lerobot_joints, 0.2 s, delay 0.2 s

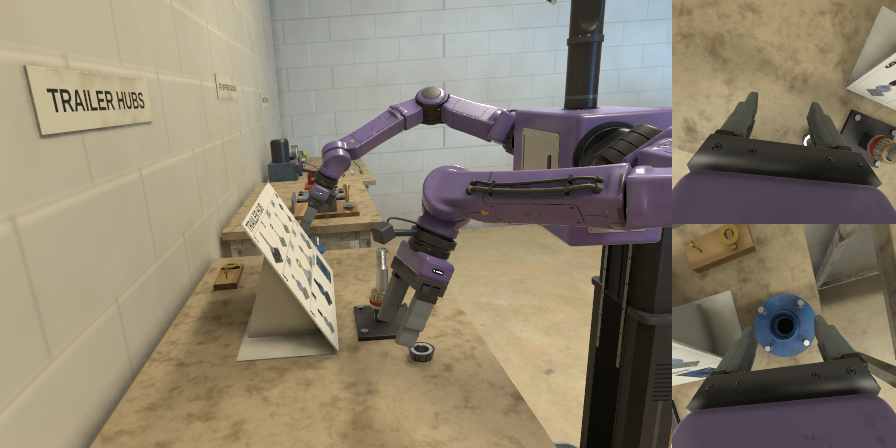R joints 118 39 42 83 84 50 28, 677 -285 120, 48 0 -88, -1 -100 0, 80. L joints 145 86 31 129 44 85 38, 468 362 124, 41 12 -91, 28 -96 0, 70. Torso joints 765. Base. Camera 511 990 461, 6 -96 -26, -100 -4 -7
{"right_j1.pos": 118.2, "right_j2.pos": 38.9, "right_j3.pos": 42.5, "right_j4.pos": 82.6, "right_j5.pos": 84.4, "right_j6.pos": 49.7, "right_j7.pos": 28.0, "right_grip.pos": 85, "left_j1.pos": 145.0, "left_j2.pos": 85.5, "left_j3.pos": 30.6, "left_j4.pos": 128.6, "left_j5.pos": 43.7, "left_j6.pos": 84.7, "left_j7.pos": 37.5, "left_grip.pos": 74, "t1.pos": 765.0, "forward.pos": 0.0, "left.pos": 0.0, "turn_left.pos": 0.0}

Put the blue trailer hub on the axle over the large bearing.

{"right_j1.pos": 117.1, "right_j2.pos": 38.0, "right_j3.pos": 42.5, "right_j4.pos": 82.3, "right_j5.pos": 83.9, "right_j6.pos": 49.0, "right_j7.pos": 29.3, "right_grip.pos": 85, "left_j1.pos": 145.0, "left_j2.pos": 85.5, "left_j3.pos": 30.6, "left_j4.pos": 128.6, "left_j5.pos": 43.7, "left_j6.pos": 84.7, "left_j7.pos": 37.5, "left_grip.pos": 74, "t1.pos": 765.0, "forward.pos": -0.1, "left.pos": 0.0, "turn_left.pos": 0.0}
